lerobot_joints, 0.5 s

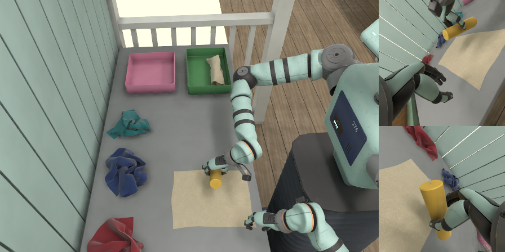R joints 71 28 -83 103 71 -114 132, 450 -37 102, -1 -17 -99, 100 -9 0, 36, tips 13 14 105, 18 63 105, 3 64 105. L joints 2 43 -29 142 41 -92 64, 331 175 109, 8 -2 -100, -96 28 -8, 29, tips 12 -19 105, 18 -60 105, 3 -60 106. Torso joints 307. Base. Camera 542 548 1067, 0 -65 -76, -100 2 -2
{"right_j1.pos": 71.4, "right_j2.pos": 27.7, "right_j3.pos": -83.0, "right_j4.pos": 102.9, "right_j5.pos": 70.8, "right_j6.pos": -114.0, "right_j7.pos": 132.2, "right_grip.pos": 45, "right_thumb_x.pos": 12.7, "right_thumb_y.pos": 14.4, "right_thumb_z.pos": 104.5, "right_index_x.pos": 17.9, "right_index_y.pos": 62.7, "right_index_z.pos": 105.3, "right_middle_x.pos": 3.1, "right_middle_y.pos": 63.6, "right_middle_z.pos": 105.3, "left_j1.pos": 2.3, "left_j2.pos": 42.6, "left_j3.pos": -29.0, "left_j4.pos": 142.0, "left_j5.pos": 40.9, "left_j6.pos": -92.5, "left_j7.pos": 63.9, "left_grip.pos": 35, "left_thumb_x.pos": 12.4, "left_thumb_y.pos": -18.6, "left_thumb_z.pos": 104.7, "left_index_x.pos": 17.5, "left_index_y.pos": -59.8, "left_index_z.pos": 105.4, "left_middle_x.pos": 3.4, "left_middle_y.pos": -59.9, "left_middle_z.pos": 105.6, "t1.pos": 307.0, "forward.pos": 0.0, "left.pos": 0.0, "turn_left.pos": 0.0}

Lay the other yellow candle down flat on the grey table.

{"right_j1.pos": 71.5, "right_j2.pos": 27.6, "right_j3.pos": -82.9, "right_j4.pos": 102.8, "right_j5.pos": 70.9, "right_j6.pos": -114.2, "right_j7.pos": 132.2, "right_grip.pos": 26, "right_thumb_x.pos": 13.2, "right_thumb_y.pos": 26.5, "right_thumb_z.pos": 102.5, "right_index_x.pos": 17.4, "right_index_y.pos": 55.9, "right_index_z.pos": 104.3, "right_middle_x.pos": 3.3, "right_middle_y.pos": 57.8, "right_middle_z.pos": 103.7, "left_j1.pos": 2.1, "left_j2.pos": 42.8, "left_j3.pos": -28.8, "left_j4.pos": 142.0, "left_j5.pos": 40.9, "left_j6.pos": -92.2, "left_j7.pos": 63.8, "left_grip.pos": 35, "left_thumb_x.pos": 12.5, "left_thumb_y.pos": -19.0, "left_thumb_z.pos": 104.2, "left_index_x.pos": 17.5, "left_index_y.pos": -59.8, "left_index_z.pos": 105.3, "left_middle_x.pos": 3.3, "left_middle_y.pos": -60.0, "left_middle_z.pos": 105.7, "t1.pos": 307.0, "forward.pos": 0.0, "left.pos": 0.0, "turn_left.pos": 0.0}
